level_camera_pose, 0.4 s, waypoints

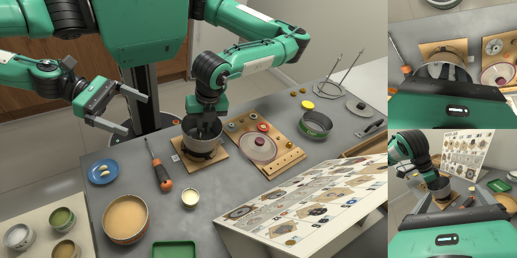R -126 368 381, 94 26 -23, -23 0 -97, 110. L 57 486 444, 0 100 0, 99 0 17, 15. Base. Camera 550, 4 74 67, 100 -6 0
R469592345594526477477500403110 L514621361500600500599500517015 B500500500

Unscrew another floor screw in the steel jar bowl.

L514619361500600500590500456015
